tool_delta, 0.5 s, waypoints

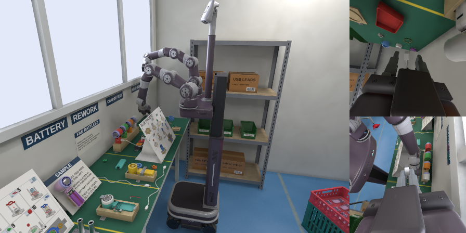R -229 248 1706, 5 64 -77, -100 0 -6, 11. L -238 574 1676, 10 70 71, -99 1 13, 46. Base. Camera 744, 1 33 94, 100 -2 0

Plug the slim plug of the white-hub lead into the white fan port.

R500500500500500500489 L501500499 B500500500
